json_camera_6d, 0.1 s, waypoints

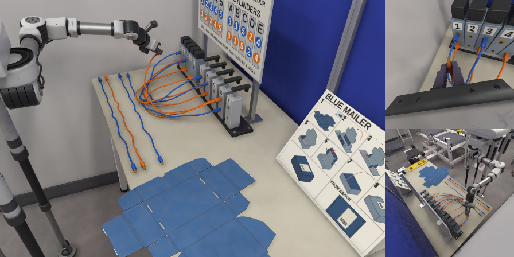R -163 -363 1556, 41 19 89, 80 39 -45, 14. Base. Camera 847, 0 -78 -63
{"arm": {"position": [-0.163, -0.363, 1.556], "rotation": [0.430, -0.903, -0.008, 0.805, 0.387, -0.451], "gripper": 0.014}, "base": [0.000, 0.000, 0.000]}

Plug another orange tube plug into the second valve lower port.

{"arm": {"position": [-0.118, -0.363, 1.568], "rotation": [0.540, -0.836, -0.095, 0.650, 0.486, -0.584], "gripper": 0.000}, "base": [0.000, 0.000, 0.000]}
